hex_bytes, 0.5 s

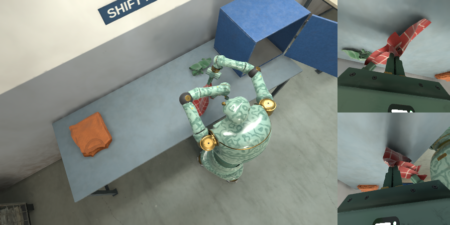R 185 1340 810, -34 85 -40, 81 6 -58, 2. L 189 1340 711, -35 88 32, -74 -5 -67, 2. Base. Camera 1547, -10 92 39, 99 11 0

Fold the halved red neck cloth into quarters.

5327C8604A1F7C2A7FFFF5F2A6159F8FF760B12FFD800800800
